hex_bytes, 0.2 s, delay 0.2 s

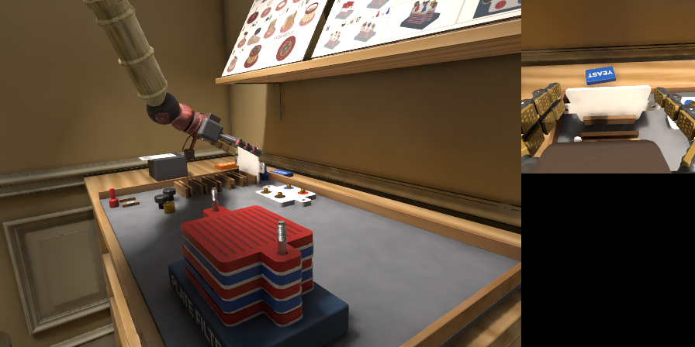R -46 149 949, 73 51 46, 53 0 -85, 132. Camera 252, -1 23 97, 100 4 0

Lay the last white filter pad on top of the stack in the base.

800800800800800800210
